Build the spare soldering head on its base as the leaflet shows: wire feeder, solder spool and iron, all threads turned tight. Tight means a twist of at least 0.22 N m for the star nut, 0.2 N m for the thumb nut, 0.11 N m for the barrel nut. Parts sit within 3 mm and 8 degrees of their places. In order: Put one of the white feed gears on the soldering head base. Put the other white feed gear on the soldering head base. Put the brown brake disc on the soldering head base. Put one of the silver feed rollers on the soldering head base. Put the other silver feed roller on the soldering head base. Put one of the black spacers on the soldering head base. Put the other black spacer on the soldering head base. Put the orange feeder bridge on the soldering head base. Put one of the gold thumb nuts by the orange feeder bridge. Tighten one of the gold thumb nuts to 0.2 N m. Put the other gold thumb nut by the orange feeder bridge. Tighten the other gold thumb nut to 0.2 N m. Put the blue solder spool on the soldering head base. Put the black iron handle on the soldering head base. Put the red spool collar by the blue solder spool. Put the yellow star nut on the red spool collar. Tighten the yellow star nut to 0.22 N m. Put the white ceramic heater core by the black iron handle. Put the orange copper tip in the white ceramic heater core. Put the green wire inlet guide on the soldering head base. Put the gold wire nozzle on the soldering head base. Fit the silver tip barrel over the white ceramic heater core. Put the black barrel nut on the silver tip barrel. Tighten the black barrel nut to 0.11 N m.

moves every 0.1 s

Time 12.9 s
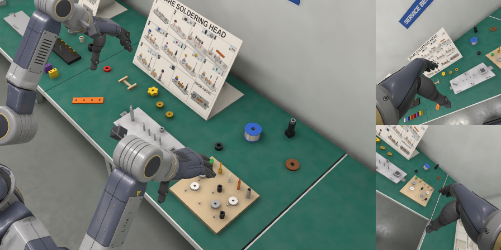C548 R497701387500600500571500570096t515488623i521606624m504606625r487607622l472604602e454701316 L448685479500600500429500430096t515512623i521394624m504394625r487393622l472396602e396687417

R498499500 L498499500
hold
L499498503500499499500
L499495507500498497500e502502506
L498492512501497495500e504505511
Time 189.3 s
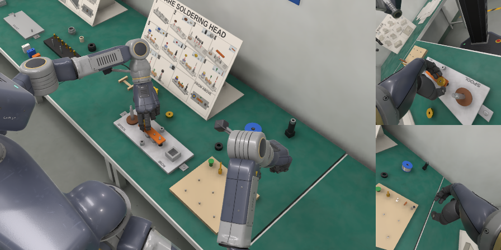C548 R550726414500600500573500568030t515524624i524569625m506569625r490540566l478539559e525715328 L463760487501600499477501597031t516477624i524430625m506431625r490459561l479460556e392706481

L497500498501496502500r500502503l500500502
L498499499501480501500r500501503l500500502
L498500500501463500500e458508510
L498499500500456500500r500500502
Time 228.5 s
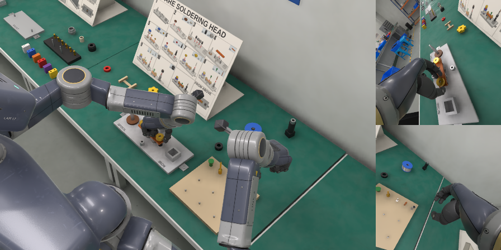C548 R550726414500600500573500568030t515524624i524569625m506569625r490540566l478539559e525715329 L477759472500600501579500438032t515477625i524430626m507430625r490460566l479461559e423699462

Lt500493500i500506500m500505500
L499499500500500500500
Li500506500m500505500
Lt500499500i500506500m500505500
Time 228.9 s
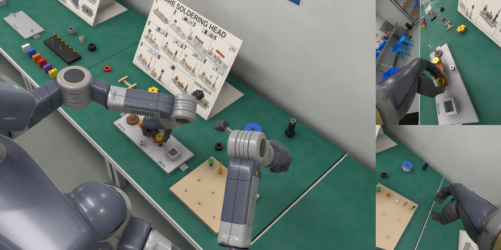C548 R550726414500600500573500568030t515524624i524569625m506569625r490540566l478539559e525715329 L477759472500600501579501438022t515472625i524435626m507434625r490460566l479461559e423699462

Li500506500m500505500
Lt501496499i500502499m500501499
Lt501488497i499503498m499503498r500500499l500500499
Lt502481494i499505497m499505497r500500497l500500497
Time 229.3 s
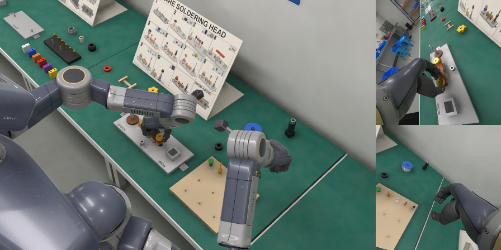C548 R550726414500600500573500568030t515524624i524569625m506569625r490540566l478539559e525715329 L477759472500600500579500438020t515472625i524438625m506436625r490460566l479461559e423699462

Lt502479493i498508497m499507497
Lt502481494m500508497r500500497
L498499500500506500500i498509498r500500497l501499498
L498499500500527500500l501499498
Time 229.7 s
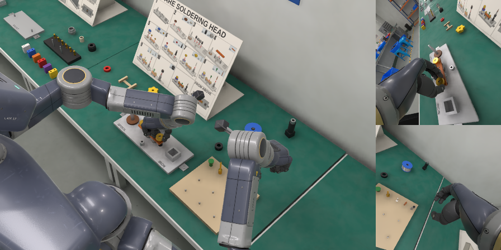C548 R550726414500600500573500568030t515524624i524569625m506569625r490540566l478539559e525715329 L478760472500600500576501435018t515470624i524437625m506436625r490460562l479460556e423699463

L498499500500546500500t501482495r500500497l501499498e475487524
L497499500500552499500r500500497l500500498
L498499500500553500500e465485526
L498499501500553500500t499482494r500499497l500500498
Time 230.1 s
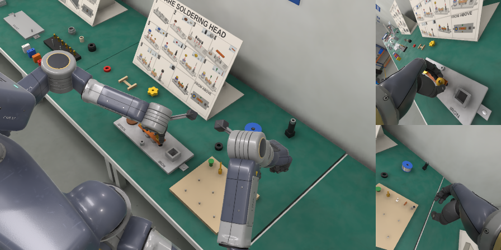C548 R550726414500600500573500568030t515524624i524569625m506569625r490540566l478539559e525714328 L477759472500600501511501401018t517470625i523438626m506437625r490460559l479460553e409693474

L498499501500553500500e457487523
L498499501500553500500
L498499501500552500500t498482494i499508497r500499499l500499499e454495517
L498499501499548499500
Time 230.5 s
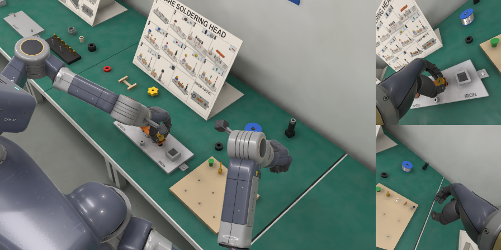C548 R550726414500600500573500568030t515524624i524569625m506569625r490540566l478539559e525715329 L477760471499600500435500424018t516470625i524438626m506437625r490459557l479459552e390689483

L498500501499544499500e468490507
L498499501500539499500t498482494r499498499
L499499501500533500500
L499499502499530500500
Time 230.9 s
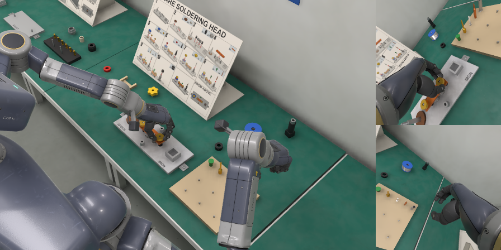C548 R550726414500600500573500568030t515524624i524569625m506569625r490540566l478539559e525715329 L477760471499600500403499474018t515469624i524438625m506436625r490457556l478458551e378686485

L499499502499530499500
L500499502500531499500
L500499502500531499500e500539499
L500499502499531499500e505547496
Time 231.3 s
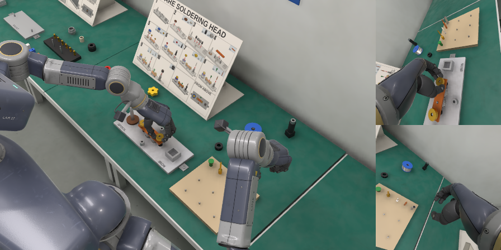C548 R550726414500600500573500568030t515524624i524569625m506569625r490540566l478539559e525714328 L477760471500600501402500521018t515470624i524438625m506436625r490457556l478458551e375698485

L500499502499536500500
L500499502499543500500
L500499501499547500500t498483495
L500499501500550500500e552496486
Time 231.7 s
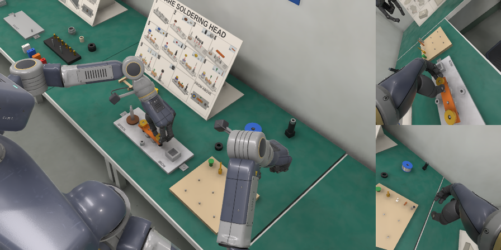C548 R550726414500600500573500568030t515524624i524569625m506569625r490540566l478539559e525715329 L477760472500600500434500575018t515469624i524437625m506436625r490457556l478458551e387709482

L500499501500552500500
L501500501499550500500
L501499500499541500500
L500499499500522500500
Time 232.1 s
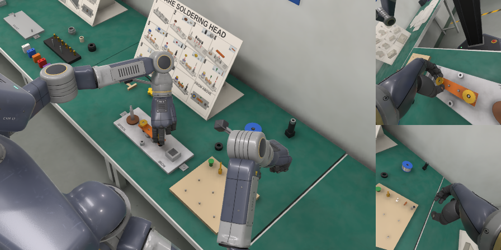C548 R550726414500600500573500568030t515524624i524569625m506569625r490540566l478539559e525715329 L477760472500600500501500600018t515469624i524437625m506435625r490457556l478458551e411704472

hold
hold
hold
Lt499490497i499506498m500506498
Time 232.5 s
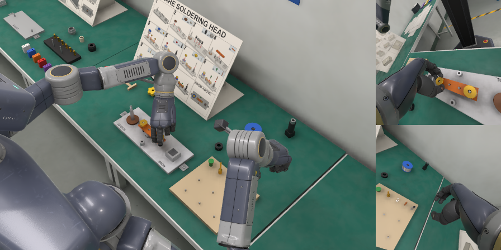C548 R550726414500600500573500568030t515524624i524569625m506569625r490540566l478539559e525715329 L477760472500600500506500600018t514469624i524437625m506435625r490457556l478458551e413704470

Lt500498500i500501500m500501500
Lt500501500i500499500m500499500
Lt500502500i500497500m500497500
Lt500503500i500497500m500496500
Lt500506500i500495500m500495500r500501501l500501501
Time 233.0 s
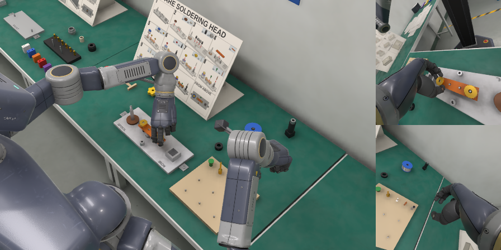C548 R550726414500600500573500568030t515524624i524569625m506569625r490540566l478539559e525715329 L477760472500600500506500600024t515472625i525434626m506432626r490457556l478458551e413704470

Li499496500m500498500r500501502l500502504
Lt500503500r500502506l500501503
Lr500501504l501502503
Lr500503504l501501504
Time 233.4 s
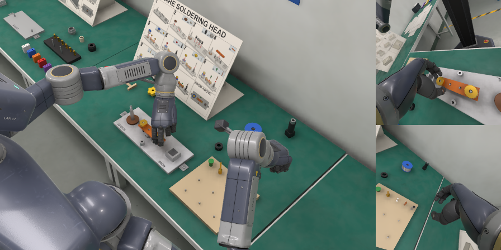C548 R550726414500600500573500568030t515524624i524569625m506569625r490540566l478539559e525715329 L477760472500600500506500600031t515476625i524430626m506430626r490459561l478460555e413704470

Lr500502503l501501504
Lr500501503
L498499499500492500500
L498500499500473500500r500500502l500500501e469505521
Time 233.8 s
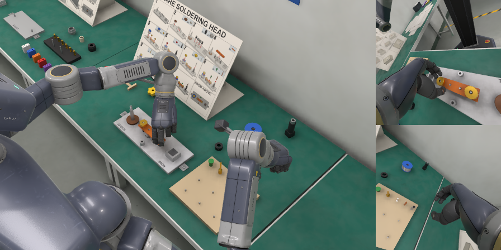C548 R550726414500600500573500568030t515524624i524569625m506569625r490540566l478539559e525715329 L477760472499600500501500600031t515476625i524430626m506430626r490461564l479461559e411704471

L498500500500458500500r500499502
L497499500500450499500
L498498500500448499500e443508519
L499497499499450499500
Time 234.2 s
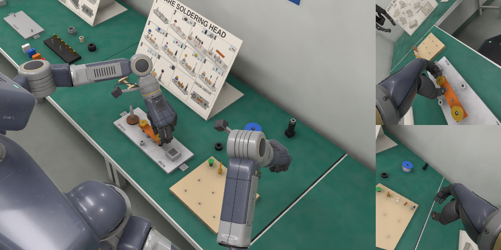C548 R549726414500600500573500568030t515524624i524569625m506569625r490540566l478539559e525715329 L477760472499600500435499576032t514477625i524430626m506430626r490460566l478461559e387708482

L499499498499453499500e462493509
L499500498500458499500
L499499499500463499500
L499499500500466500500
